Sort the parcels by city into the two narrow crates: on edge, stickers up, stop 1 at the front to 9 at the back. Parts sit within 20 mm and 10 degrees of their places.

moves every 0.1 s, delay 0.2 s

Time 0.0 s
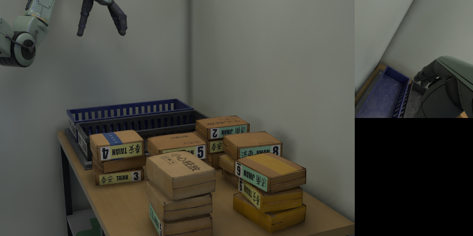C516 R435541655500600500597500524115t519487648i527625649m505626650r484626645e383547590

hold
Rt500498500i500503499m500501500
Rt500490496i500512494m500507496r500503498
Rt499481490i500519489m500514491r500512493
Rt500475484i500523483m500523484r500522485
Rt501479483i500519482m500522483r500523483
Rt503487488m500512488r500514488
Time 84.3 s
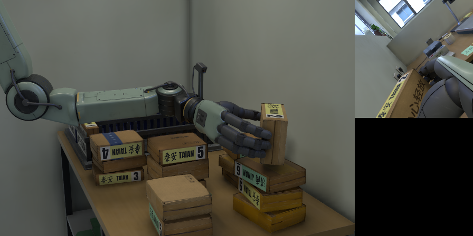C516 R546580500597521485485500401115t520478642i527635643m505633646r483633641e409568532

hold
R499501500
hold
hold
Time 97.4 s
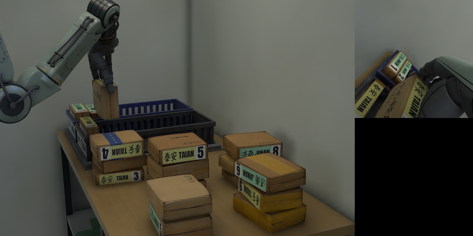C516 R443577607515599508464498593115t519476641i528633645m505631647r484626645e392573540

hold
R501507499
R500516499501499501500
R500525499
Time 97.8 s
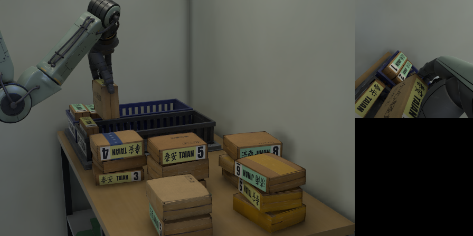C516 R443580607515599508463498593115t519476641i528633645m505631647r484626645e392573540

R500530499501499500500
R500534499
R500535499
R499533500t499507502i499483505m501493501
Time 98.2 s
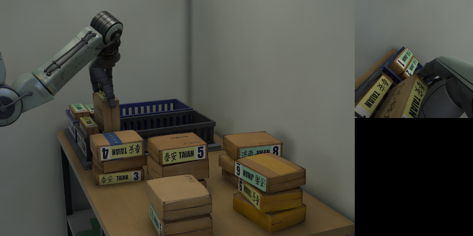C516 R443594606514599509462497592115t519476641i528633645m505631647r484626645e386574536

R498531500
R497523499
R495514497
R493505497
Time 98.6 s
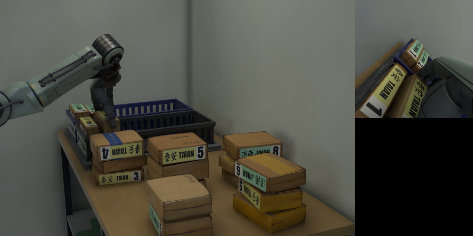C516 R443606606514599509462497592115t520476641i528632645m506631647r484626645e381575533

R493501497
R496501499
R498502499
hold
